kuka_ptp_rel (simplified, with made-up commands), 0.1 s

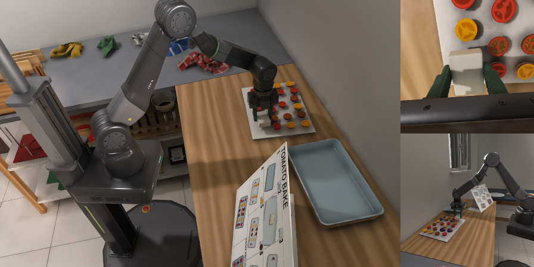R joints -31 50 75 0 54 -70, 578 232 68, 0 0 -100, 98 19 0, 47. Torso joints 531. Base. Camera 540 -705 938, -17 69 -71, 99 11 -13

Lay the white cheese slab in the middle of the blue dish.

PTP_REL {A1 0.02, A2 -0.04, A3 -0.06, A4 0.00, A5 0.10, A6 -0.02}
GRIP(43.6)
